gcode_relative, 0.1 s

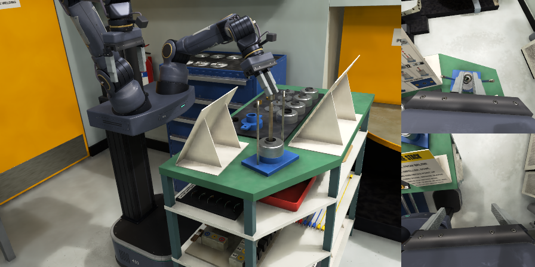R 343 -402 1217, 0 0 -100, 0 -100 0, 110. L 673 -120 1109, 53 -17 -83, -29 -96 0, 19. Base. Camera 1067 -1106 1453, -52 75 -42, 84 54 -7

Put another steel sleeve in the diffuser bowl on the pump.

T2 G91 G1 X0.5 Y0.1 Z-12.7 A0.0 B0.0 C0.0 S0.1
